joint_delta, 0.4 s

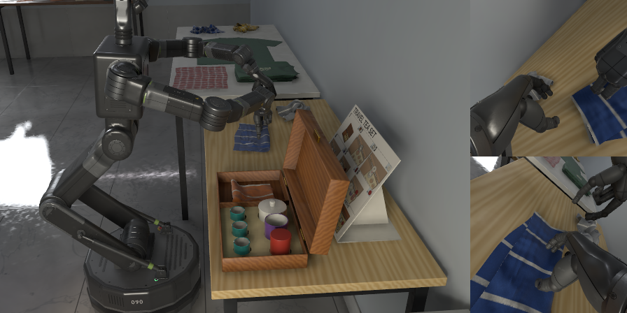R joints 76 11 -83 65 93 -54 -37, 535 73 21, 0 0 -100, 12 99 1, 68, tips 15 5 124, 24 88 125, 6 88 125, -10 40 66, -22 39 59. L joints 80 49 -77 97 59 -70 45, 565 228 103, -9 1 -100, -99 9 9, 46, tips 15 -16 125, 24 -78 125, 6 -78 125, -10 -40 66, -21 -39 60. Torso joints 250. Base. Camera 316 -1826 870, 5 89 -45, 100 -7 -1

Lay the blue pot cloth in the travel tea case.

R500517488549470517566501t500500500i500500500m500501500r500500500l501500499 L500500500500500500500501t500500500i500500500m500500500r500500499l500500500 B500500500
